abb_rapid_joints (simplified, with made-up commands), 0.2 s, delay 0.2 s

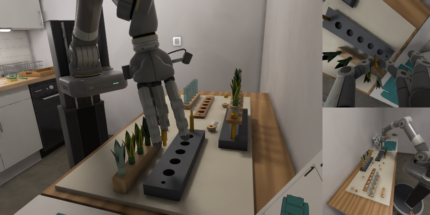R joints 7 41 -5 74 -8 73 -7, 733 -90 177, 9 11 -99, 87 -50 3, 8, tips 0 -18 175, 30 94 176, 0 14 178, -30 95 176. Torso joints 811. Camera 1143 -422 380, -74 60 -30, 64 77 -5
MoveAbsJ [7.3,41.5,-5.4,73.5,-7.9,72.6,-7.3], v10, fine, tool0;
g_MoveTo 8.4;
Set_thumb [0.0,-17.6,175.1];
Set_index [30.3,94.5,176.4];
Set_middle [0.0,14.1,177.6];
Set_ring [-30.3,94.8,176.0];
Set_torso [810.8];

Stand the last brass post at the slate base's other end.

MoveAbsJ [8.4,50.2,-8.6,63.4,-5.6,72.4,2.3], v300, fine, tool0;
g_MoveTo 0.0;
Set_thumb [0.0,-0.3,167.0];
Set_index [30.3,94.9,176.0];
Set_middle [0.0,-13.8,163.4];
Set_ring [-30.3,94.7,176.1];
